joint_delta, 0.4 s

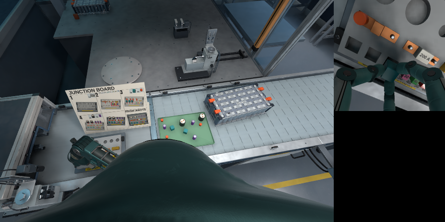R joints -58 12 88 25 -69 140, 270 383 68, -1 -1 -100, 9 -100 1, 22, tips 0 -17 151, 18 11 152, -17 10 152. Torso joints 827. Base. Camera 96 -5 855, 50 -4 -87, -8 -100 0

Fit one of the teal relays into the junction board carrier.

R503503495505499491485t500505498i486494493m514495493 B500500500
